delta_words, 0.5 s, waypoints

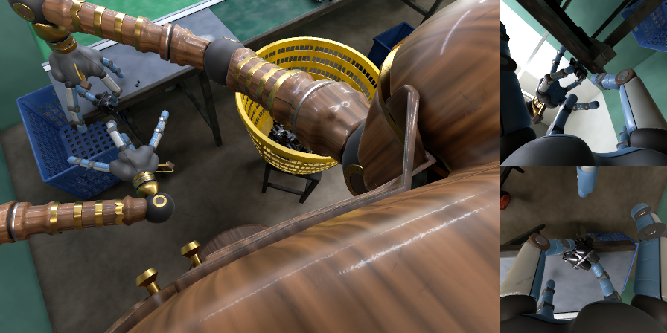R -461 595 499, -3 100 -7, -98 -2 21, 53, tips 0 -36 178, 116 0 177, 0 37 179, -116 0 177. L -397 620 393, -56 0 83, 0 100 0, 45, tips 0 33 179, 146 0 157, 0 -32 179, -146 0 157. Camera 1379, 0 91 41, 100 0 0

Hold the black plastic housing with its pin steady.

R down 11 near 1 tipaway 0 close 15t500507498i501500500m500487495r500500500 L right 0 open 1i500500501m500500500r500500501
